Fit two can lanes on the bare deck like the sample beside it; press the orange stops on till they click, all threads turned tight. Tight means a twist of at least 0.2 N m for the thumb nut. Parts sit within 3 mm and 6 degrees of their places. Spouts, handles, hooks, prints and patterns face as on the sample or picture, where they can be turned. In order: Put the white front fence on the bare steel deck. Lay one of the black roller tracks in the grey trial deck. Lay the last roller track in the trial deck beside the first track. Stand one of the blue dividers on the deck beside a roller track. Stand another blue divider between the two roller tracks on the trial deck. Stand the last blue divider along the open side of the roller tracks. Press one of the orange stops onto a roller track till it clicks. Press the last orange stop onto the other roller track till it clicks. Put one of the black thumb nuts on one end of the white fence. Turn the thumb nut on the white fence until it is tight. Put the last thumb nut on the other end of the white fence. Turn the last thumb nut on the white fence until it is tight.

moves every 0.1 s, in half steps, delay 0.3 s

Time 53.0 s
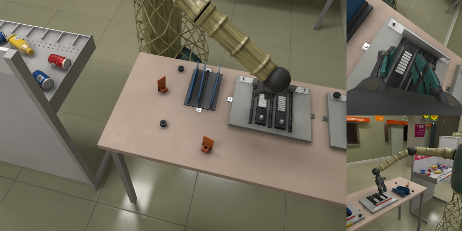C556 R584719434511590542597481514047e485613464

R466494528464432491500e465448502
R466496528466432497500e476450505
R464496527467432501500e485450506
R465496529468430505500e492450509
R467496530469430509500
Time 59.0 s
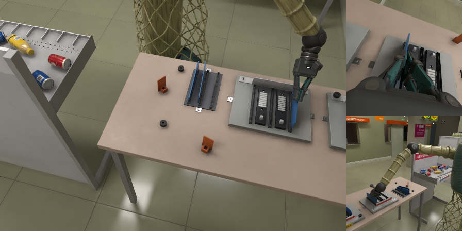C556 R619720423480568429404500526003e544602495

hold
R500504500
R502508499
R504510501
R504510501
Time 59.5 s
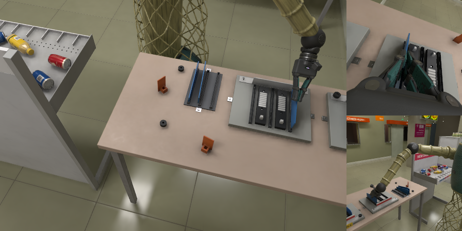C556 R619720423481568429403500526003e544603495

R502508501e497510497
R500506500
R498508499
R500510500
R502510501
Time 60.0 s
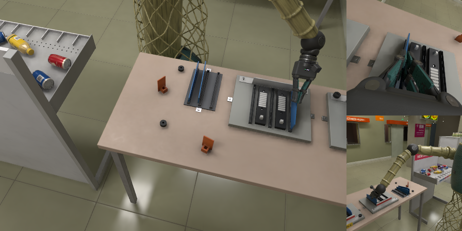C556 R620723423480568429403499526003e544605494

R500510500
R500510500
R500508500
R501506502
hold
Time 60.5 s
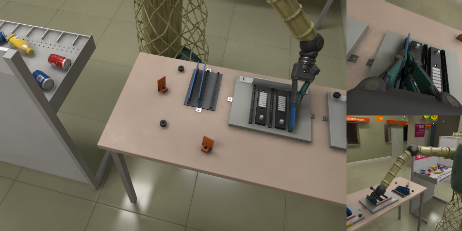C556 R619726423480568429403499526003e545608495

hold
R500504500500500500514
hold
hold
hold
hold
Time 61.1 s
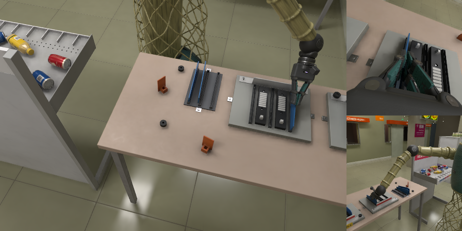C556 R619726423481568429403500526018e545608495

hold
hold
R500472500
R497442503e484452494
R479420512
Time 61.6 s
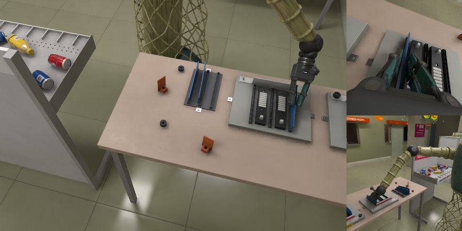C556 R620726423481568429403500526020e545608495

R455416523502500499500
R427440537e451398489
R404474550e449414488
R393498555501498502500e451428489
R391506556e454440490
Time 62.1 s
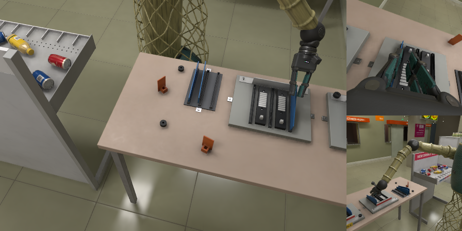C556 R611708428482568429403500525020e537586493

R392510558502500501500e456450492
R392510558e459456493
R392510558e460460493
R393510555501500502500e462468492
R394512557e462472492
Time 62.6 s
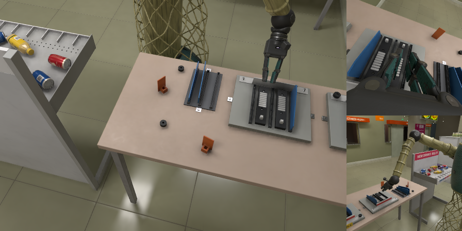C556 R582709444483569429403500523020e525570491

R392512558502500501500e462476490
R392510558e462480490
R393510555e463486488
R399510554500500500500e467492486
R408508549e469496486
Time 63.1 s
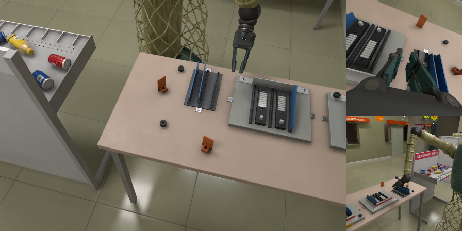C556 R553712459484569429402500522020e514562488

R428508539501500502500e478500490
R451506526
R475502513
hold
R501500502
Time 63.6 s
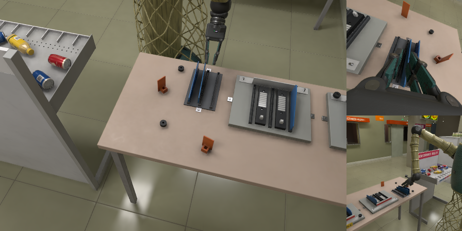C556 R533714470485569429402500521020e507561485

hold
R499502498500500500494
R495510483
R491522467
R490534459
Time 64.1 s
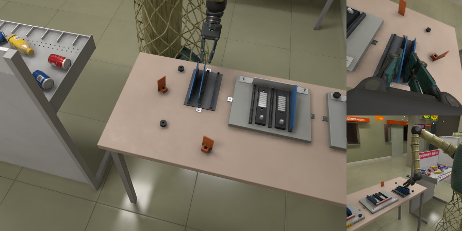C556 R531714471484569430402500522020e507561485

R490542459e487536475
R495542474500498500500
R497536488
R499526498
R500516500
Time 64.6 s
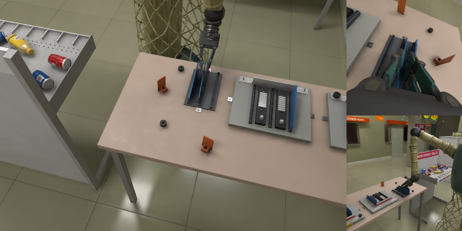C556 R528722462484569430402500522014e505569480

hold
hold
R500498500502500499486
hold
R502500501500500500500
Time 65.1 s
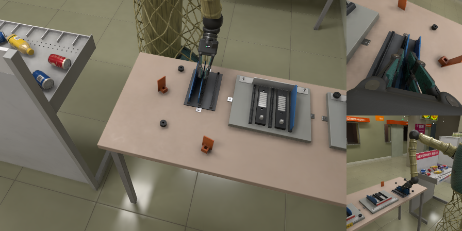C556 R528728461485569429402500521014e506573479

hold
R500500500
hold
hold
hold
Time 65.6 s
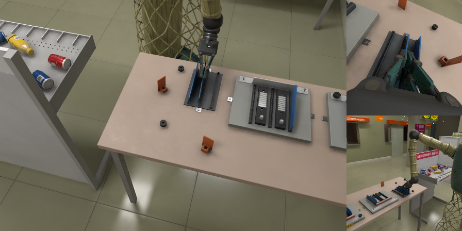C556 R528727461485570430402500521002e506573479

R501474502
R508446498e483450515
R532430487e488438524
R559432473500502500500e502442530
R587450461e523464529
R601472455500502500500e538490523
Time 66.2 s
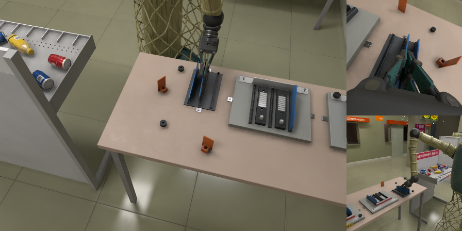C556 R529720461485570430402500521002e504564482

R607484451e544508517
R607488451500502500500e543516513
R607488453e543522511
R607488453e543526511
R609488452499500498500e542532509
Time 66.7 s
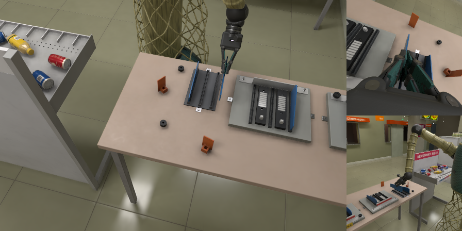C556 R557710448483570431403499523002e513562488

R607490451499502498500e541536507
R607494451e545546506
R601504455498500499500e547558503
R585528461498500499500
R561548472
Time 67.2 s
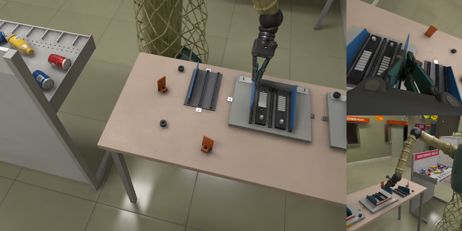C556 R586707434481570431403499525002e525571490

R529552485
R509540495499500498500
R498522501
hold
hold
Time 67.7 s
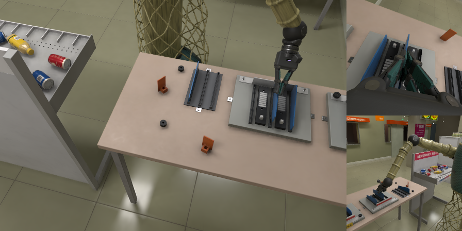C556 R600717428481570431403500526002e535587491

hold
R500502500
R500506500
R500508500e499510496
R500508500e498512494
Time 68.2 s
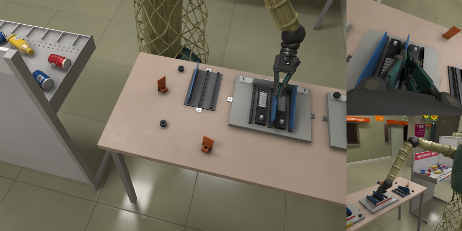C556 R600719428482570431403500526002e535587491

R500508500
R498508501
R499510502
R501510502
R501510502
